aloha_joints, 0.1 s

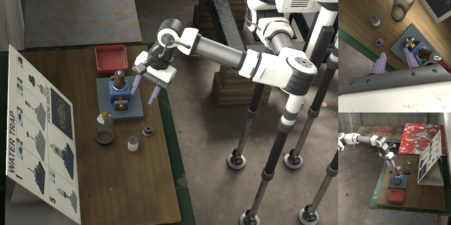R joints -95 102 74 114 85 86 -81, 649 280 117, 30 13 -95, 83 -52 19, 48. Torso joints 593. Base. Camera 768 1371 1338, -12 -64 -76, -99 9 7
[-1.661, 1.788, 1.293, 1.984, 1.489, 1.496, -1.406, 0.43, 0.593, 0.000, 0.000, 0.000]

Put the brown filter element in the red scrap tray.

[-1.677, 1.791, 1.265, 2.076, 1.560, 1.443, -1.360, 0.44, 0.593, 0.000, 0.000, 0.000]
